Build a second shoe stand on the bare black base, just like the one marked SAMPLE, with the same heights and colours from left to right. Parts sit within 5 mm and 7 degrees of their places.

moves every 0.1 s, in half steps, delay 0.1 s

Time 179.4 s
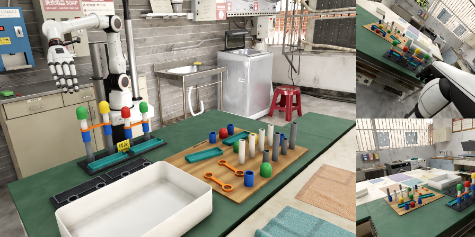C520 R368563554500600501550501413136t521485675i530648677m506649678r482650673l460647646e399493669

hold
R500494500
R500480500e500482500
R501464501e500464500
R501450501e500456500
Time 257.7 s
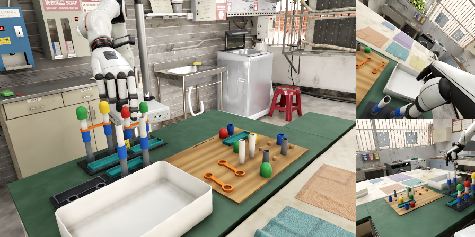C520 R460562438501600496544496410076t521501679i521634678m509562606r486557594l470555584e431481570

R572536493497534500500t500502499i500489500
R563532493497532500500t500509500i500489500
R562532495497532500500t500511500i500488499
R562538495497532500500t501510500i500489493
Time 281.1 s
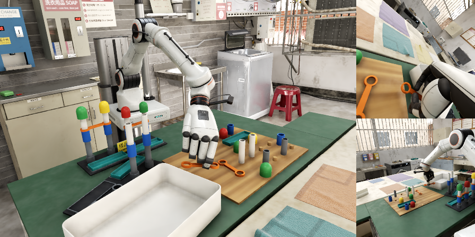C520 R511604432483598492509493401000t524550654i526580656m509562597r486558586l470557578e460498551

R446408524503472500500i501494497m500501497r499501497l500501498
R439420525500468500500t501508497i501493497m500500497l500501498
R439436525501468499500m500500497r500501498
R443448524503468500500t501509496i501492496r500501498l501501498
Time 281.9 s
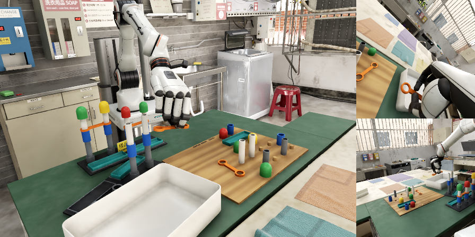C520 R489577441488598485551494414000t524551655i526580657m509564590r486560580l469560573e439482569

R453472519503470500500t501507497i500493497m500500499
R449472521503468500500i501494497
R444474522501466499500t501506497i501494497
R440472524501466499500
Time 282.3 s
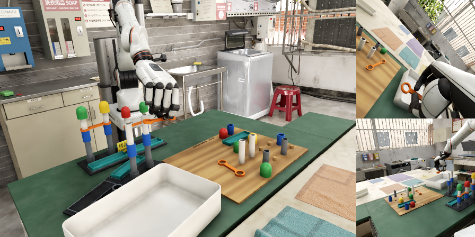C520 R479572445492598483570494429000t524551655i526580657m509564589r486561580l469560573e434480573

R436474525503466500500i501495497
R435480527504468498500
R437492524504472498500
R454510518503482500500
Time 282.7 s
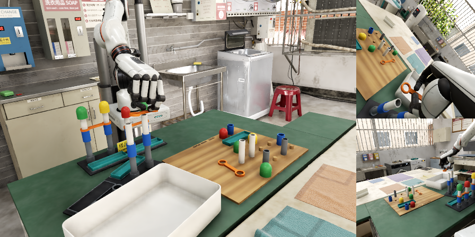C520 R466567450497598481585493448000t524551655i526580657m509564589r486561580l469560573e429479575

R472522513503490500500i501494497
R489516506
Rt501504498i500496498
Ri500497499m500500502r500500501l501499501
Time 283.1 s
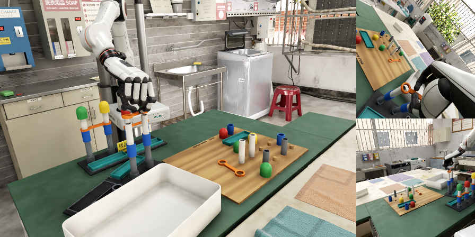C520 R461570452499598482588493454000t524551655i526580657m509564589r486561580l469560573e428479574

R500500503m500499503r500499503l501498502
R500500503503500500500m500499504r500499503l501498503
R499504501507502498500t500503498m500499504r500499503
R499506499510502498500l501500502
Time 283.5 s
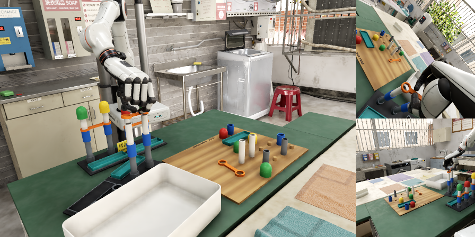C520 R462570452499599484588493453000t525551655i526580657m509563593r486559583l469558575e428480573

R499508499513502498500
R500506500511502497500
R499510501508500497500
R499510501506500497500
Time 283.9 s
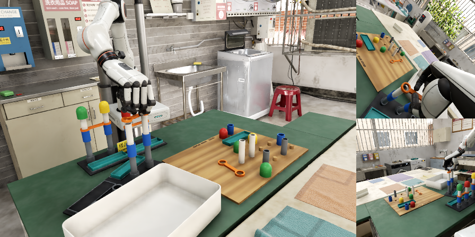C520 R461572452501600492587496452000t524551654i526580657m509562595r486559584l470558577e428481569

R500512503
R500514503
R500518503
R499518501
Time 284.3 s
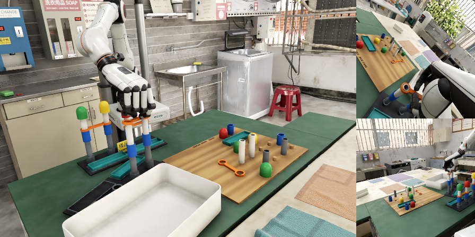C520 R462575453502600494587496452000t524551654i526580657m509562595r486559584l470558577e428482567

R499510501
hold
hold
hold
R500498503
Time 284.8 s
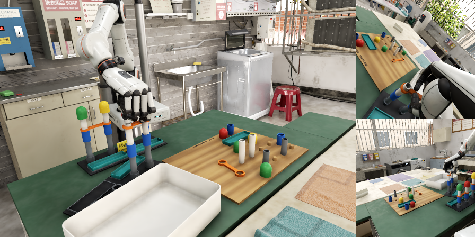C520 R461577452502600494587496452000t524551654i526580657m509562595r486559584l470558577e428482567

hold
R501498501
R501498501
hold
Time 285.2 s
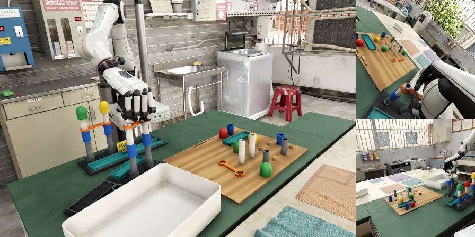C520 R462578452502600494587496452000t524551654i526580657m509562595r486559584l470558577e428482567

hold
R499508504492500506500
R500518506483500509500
R503524506478502512500i501496497
R502526504475502512500t501504499i501495497m500500499r499501499l500500499
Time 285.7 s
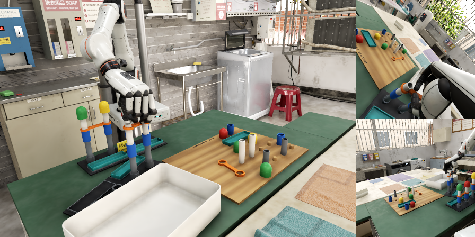C520 R462580452497599486588496452000t524551654i526580657m509562595r486559584l470558577e429481571

R502526504475500512500i501496498
R500524506479500511500t501505498i501495498m500501498r500501498l500501498
R500520506485500508500t501506497m500501497r500501497
R499518504489500506500t501507497i501494497m500501497r500501497l500501498
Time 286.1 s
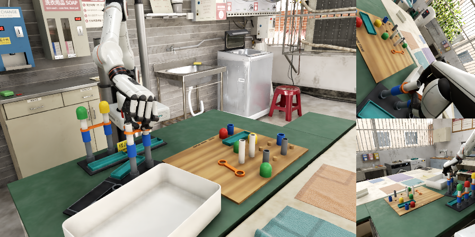C520 R462586452488595471588496452000t525550655i526580657m509563593r486560583l469558575e430479576

R499518501t500506498i500495498m500501497l500501498
R499522501t500504498i500497498m500500499l501500499
R499514501m500499502r500499501l501499501
Rt501503499m500499504r500499503l501499502
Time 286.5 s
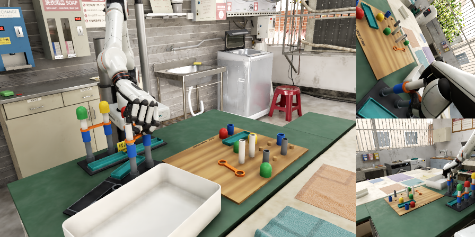C520 R462590452486594468588496452000t524551655i526580657m509564590r486561580l469559573e430479575

Rt501504499i501496498l501499503
Ri501495498m500500501r500500501l501500501
Ri501496498m500500499r500500499l500500499
Rt500501499i500499499r500500499l500500499
R499498501t500499500i500501500
R499496501t500498500i500502500
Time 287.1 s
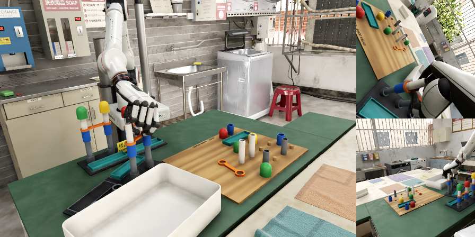C520 R461590452486594468588496452000t524551654i526581657m509563592r486560582l469558575e430479575

R499492501t500497500i500502500m500500501
R500472503t500496500i499504500m500500502r500500501l500500501
R500450503t500494500i499508500m500499507r500499503l501498504
R500438500501500499500m500500508l501497504
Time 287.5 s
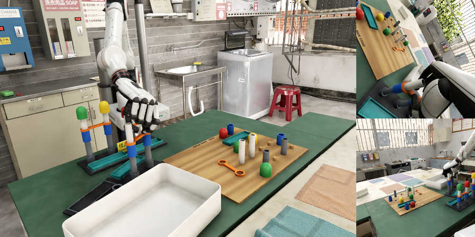C520 R462585452486594467588496452007t524546655i525586657m509562596r486559584l469557576e430478578

R499438499506500497500m499500508r500496505l501497504
R497450497515500492500m499500505r500497505l501498504
R496466496525500488500r500498504l501500502
R496476496526498486500m500500502r500500503l501500502
